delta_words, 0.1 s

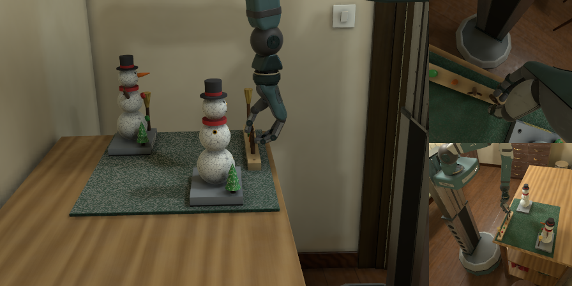R 86 434 1268, -57 80 18, 76 60 -24, 18, tips 15 30 125, 21 63 125, 4 63 126. Base. Camera 517, -1 34 94, 100 3 0

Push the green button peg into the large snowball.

R right 0 close 11t500506500i500496500m500494500
